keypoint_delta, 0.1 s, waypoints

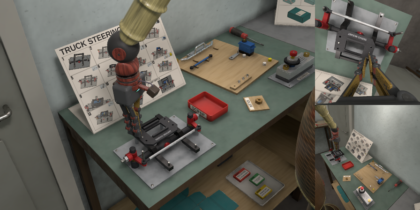R -112 663 752, 1 100 0, -51 0 -86, 8. Base. Camera 1621, -4 61 79, 100 7 0

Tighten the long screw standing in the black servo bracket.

R502500503506500486493500512 B501500500
